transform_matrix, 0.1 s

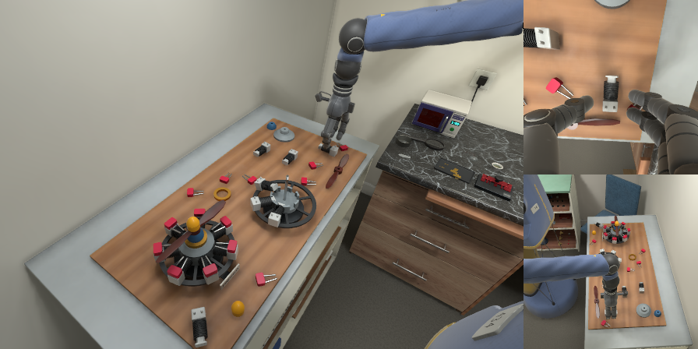R 722 -522 76, -1 0 -100, 24 -97 0, 52, tips 0 -38 176, 15 37 178, -15 37 178. Base. Camera 249 268 672, 54 -51 -66, -66 -75 4
matrix: 0.971 0.239 -0.011 0.722 0.239 -0.971 -0.002 -0.522 -0.011 0.000 -1.000 0.076; gripper: 0.052; thumb: 0.000 -0.038 0.176; index: 0.015 0.037 0.178; middle: -0.015 0.037 0.178
base: 0.000 0.000 0.000

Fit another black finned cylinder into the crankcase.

matrix: 0.971 0.239 -0.011 0.723 0.239 -0.971 -0.002 -0.522 -0.011 0.000 -1.000 0.076; gripper: 0.048; thumb: 0.000 -0.034 0.176; index: 0.015 0.033 0.178; middle: -0.015 0.033 0.178
